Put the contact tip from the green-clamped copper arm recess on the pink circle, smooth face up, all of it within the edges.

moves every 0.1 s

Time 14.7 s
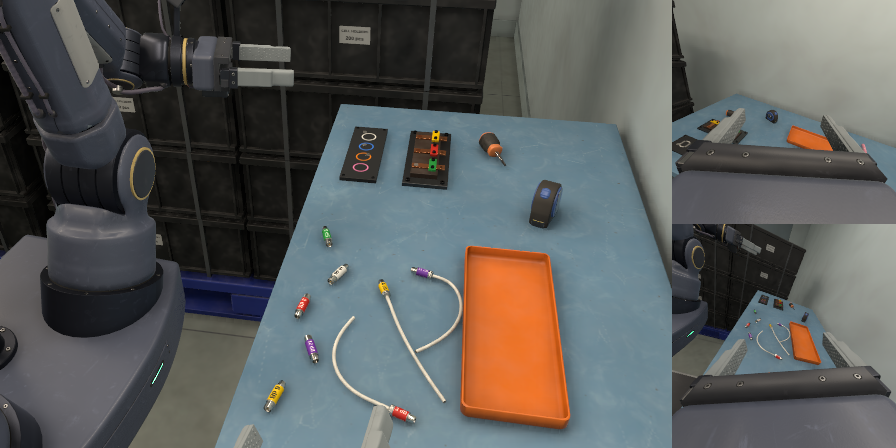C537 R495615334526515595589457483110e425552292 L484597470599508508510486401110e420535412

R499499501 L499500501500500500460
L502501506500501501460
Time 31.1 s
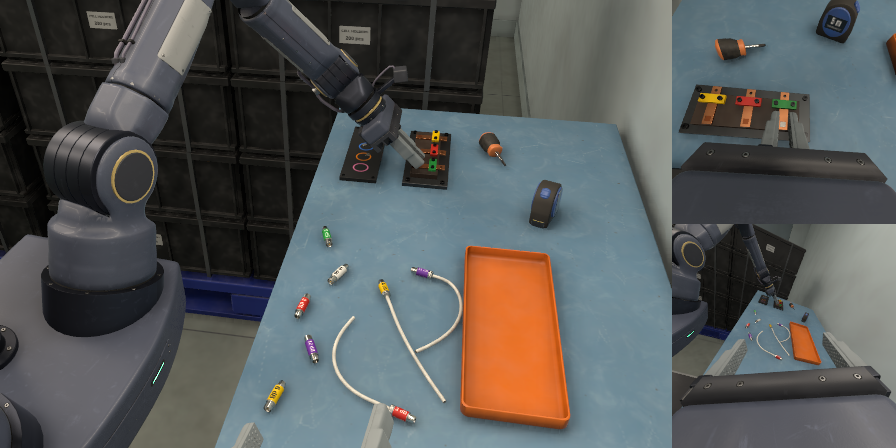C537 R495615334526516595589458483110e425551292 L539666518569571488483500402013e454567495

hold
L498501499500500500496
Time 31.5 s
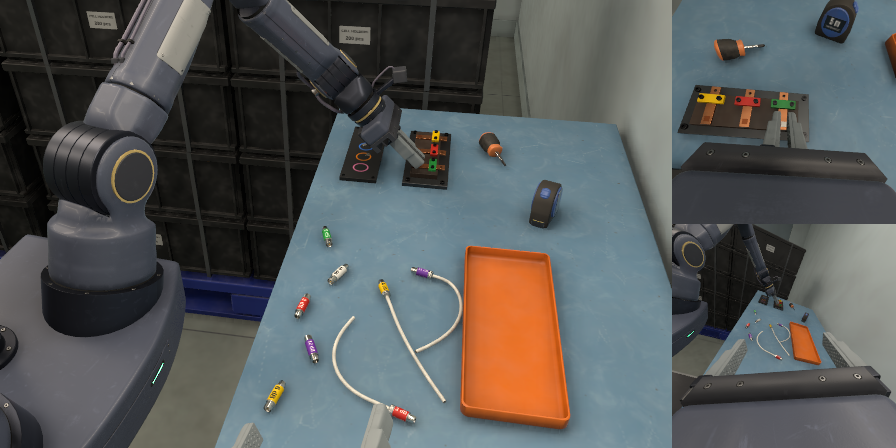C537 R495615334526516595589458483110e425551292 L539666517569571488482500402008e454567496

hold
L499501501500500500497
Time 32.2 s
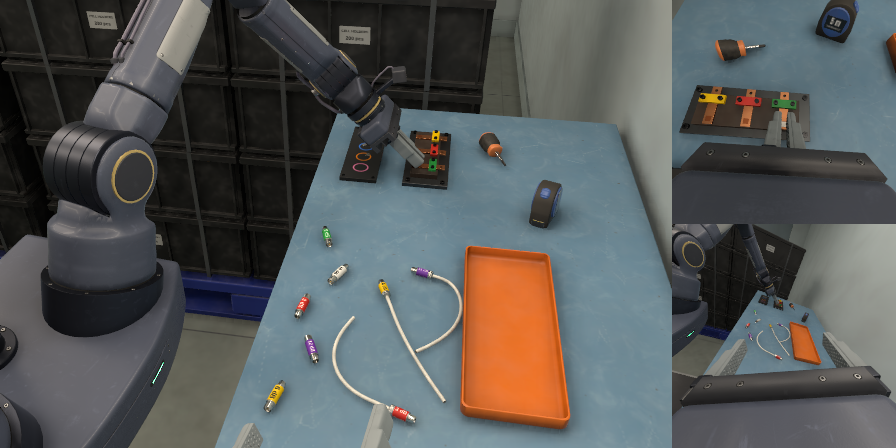C537 R495615334526516595589458483110e425551292 L539666518570571489482502402007e454567496

L499501501504500500500
L500501502
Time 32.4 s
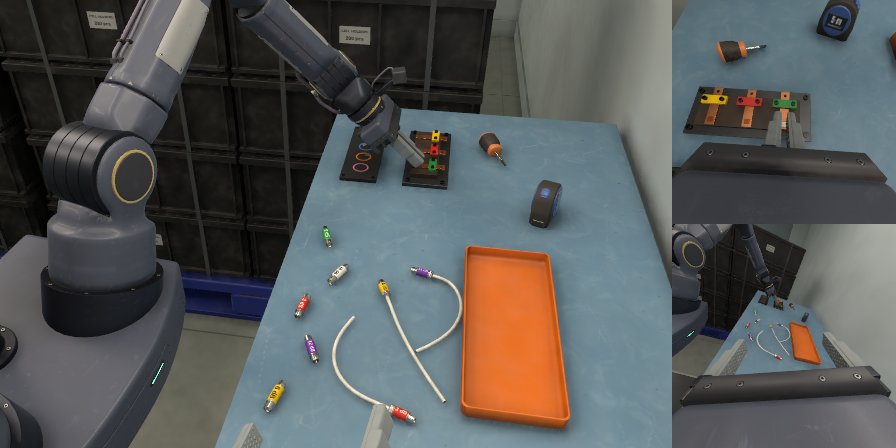C537 R495615334526516595589458483110e425551292 L539666518570571491482504402007e453566496

hold
hold
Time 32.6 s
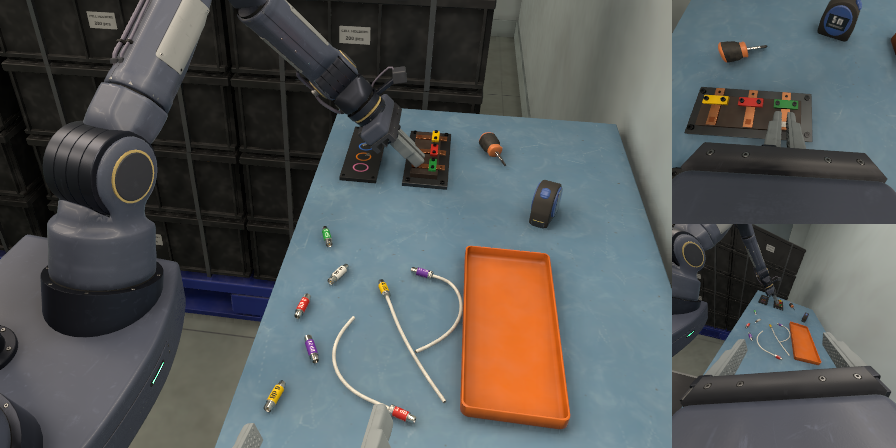C537 R495615334526516595589458483110e425551292 L539666518570571491483504402007e453567496

L499501500498500501500
L499501500496500501500
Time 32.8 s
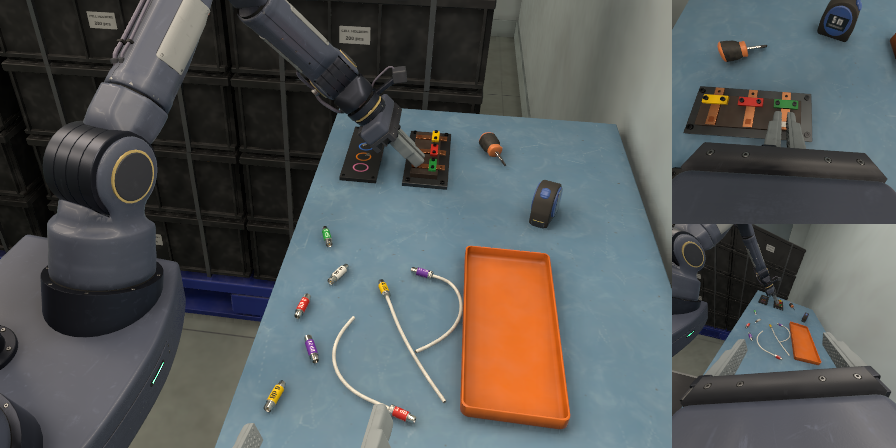C537 R495615334526516595589458483110e425551292 L539666518569571489483502402007e454567496

L499501499496500501500
L498501498
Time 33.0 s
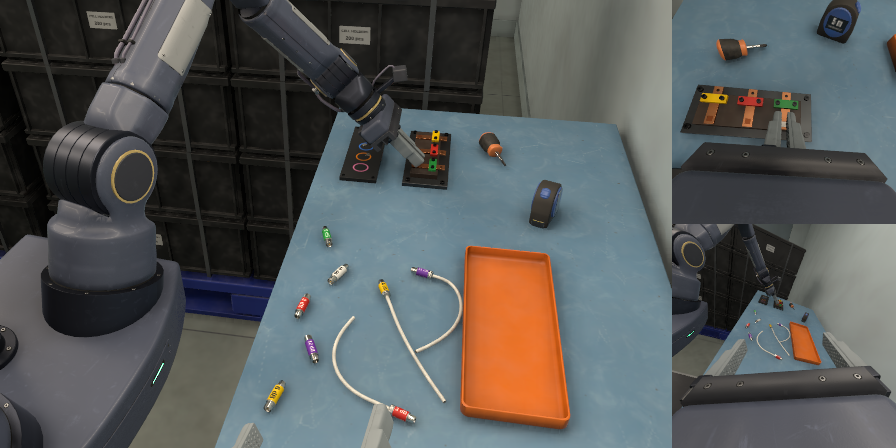C537 R495615334526516595589458483110e425551292 L539666518569571488483500402007e454567496

L499499498
L499498498
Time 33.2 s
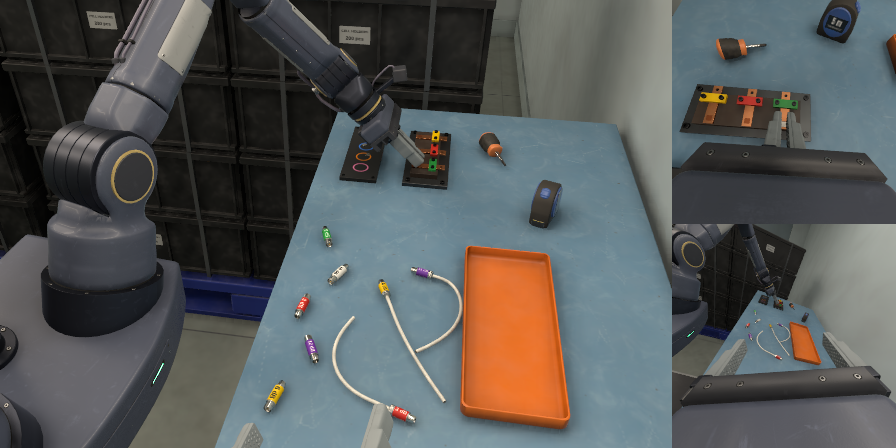C537 R495615334526516595589458483110e425551292 L539666518569571488483500402007e454567496

L498495499
L496493499
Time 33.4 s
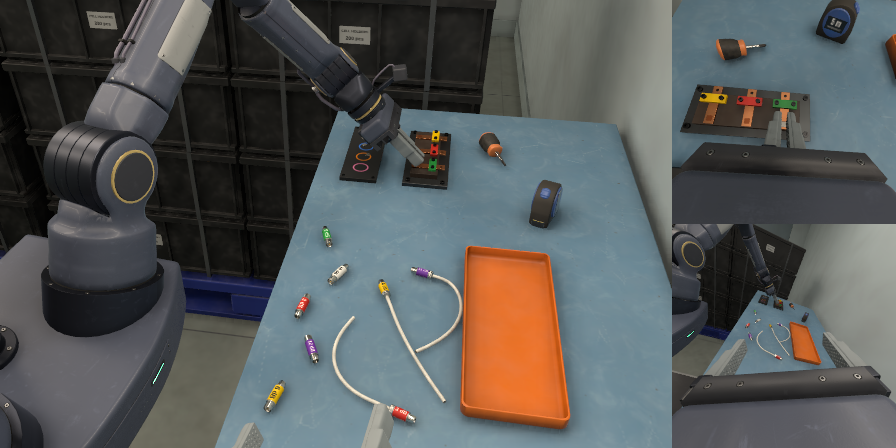C537 R495615334526516595589458483110e425551292 L539665518569571487483500402007e454566495

L490490500
L485489501
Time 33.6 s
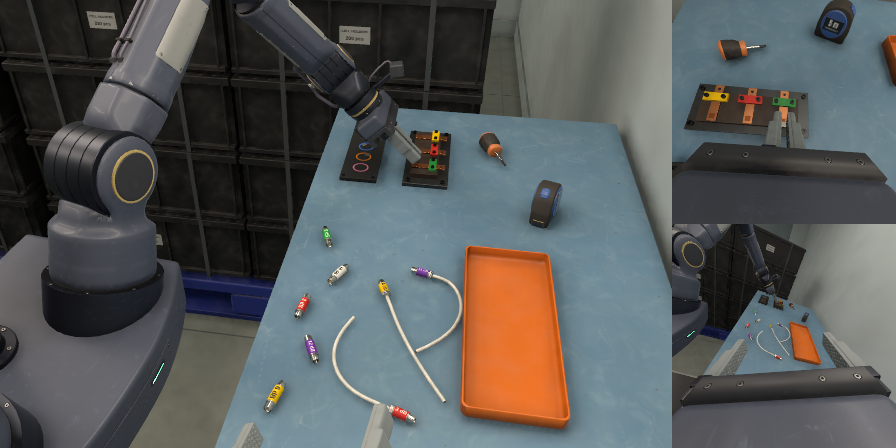C537 R495615334526516595589458483110e425551292 L537663518569571487483500402007e453565494

L488492502
hold
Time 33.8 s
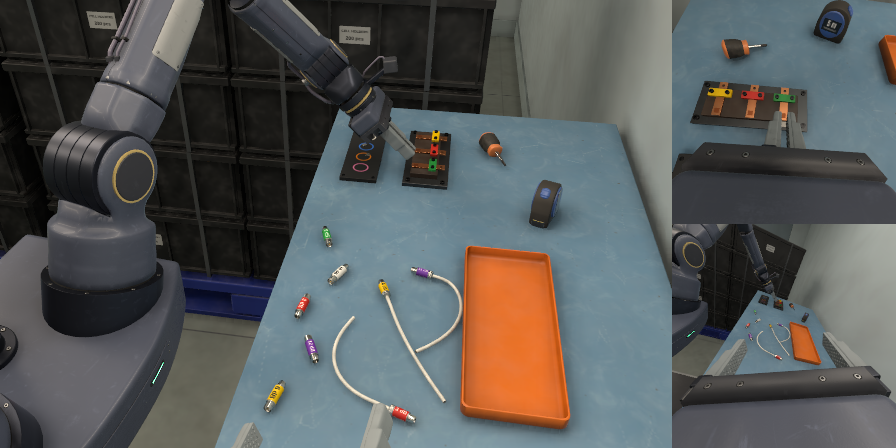C537 R495615334526516595589458483110e425551292 L535662518569571488483500402007e451563494

hold
hold
L491497500
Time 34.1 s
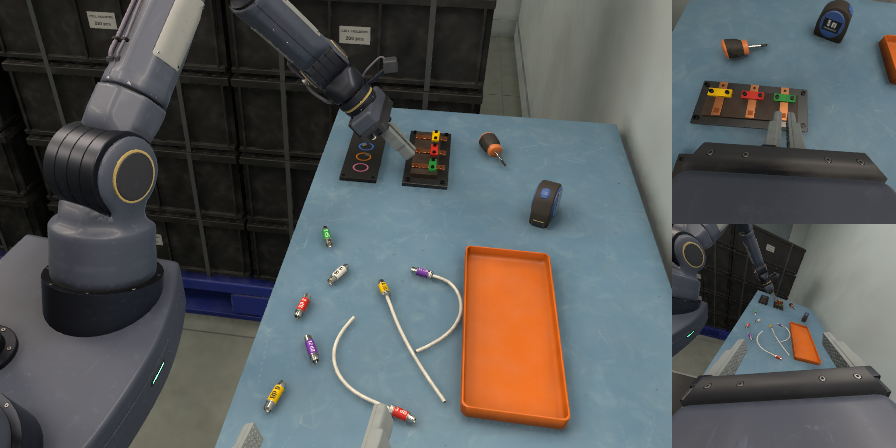C537 R495615334526516595589458483110e425551292 L535662519569571487483500402007e451563494

L481496502
L471496503
